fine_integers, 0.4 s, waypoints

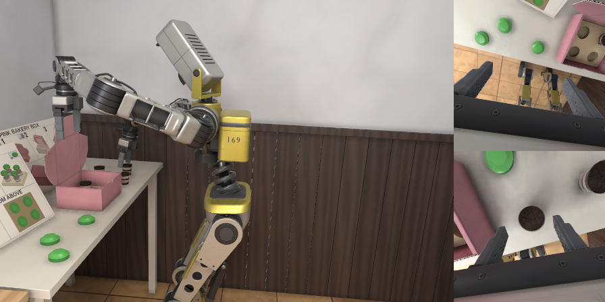R 430 -272 104, 21 -3 -98, -13 -99 0, 72. L 466 189 336, 0 0 -100, 0 -100 0, 110. Base. Camera -85 1388 602, 3 -97 -24, -100 -4 4
43039,-27239,10403,31026,-2017,3276,7229,46588,18862,33554,31409,30,7,11000,0,0,0

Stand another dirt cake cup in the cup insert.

43643,-27618,4618,31026,-2071,3291,7229,46590,18873,33555,31413,29,11,11000,0,-3,-3
